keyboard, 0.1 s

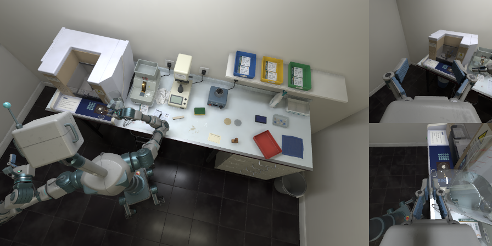R -473 1241 585, -79 57 23, 24 -5 97, 8. L -750 962 235, -30 7 95, 95 2 30, 96. Base. Camera 1496, 5 92 39, 100 -5 0

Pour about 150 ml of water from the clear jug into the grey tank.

R> d1 x8 L> d2 r1 B 0 -1 0.0
